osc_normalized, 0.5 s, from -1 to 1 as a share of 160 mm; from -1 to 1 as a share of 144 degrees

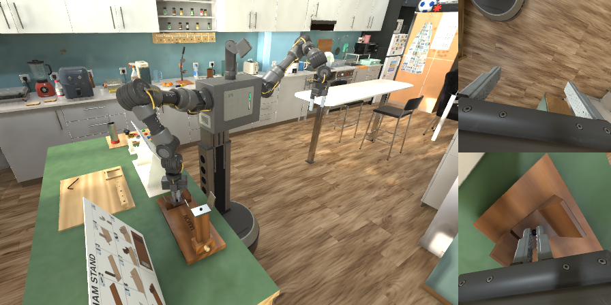R 282 -502 907, 0 1 -100, 55 83 1, 9. L 344 454 1190, 0 0 -100, 0 100 0, 110. Base. Camera 1117 -860 1638, -68 55 -48, 62 78 1

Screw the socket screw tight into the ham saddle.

[0.006, 0.004, 0.005, 0.000, 0.000, 0.055, 0.56, 0.000, 0.000, 0.000, 0.000, 0.000, 0.000, -1.00, 0.000, 0.000, 0.000]
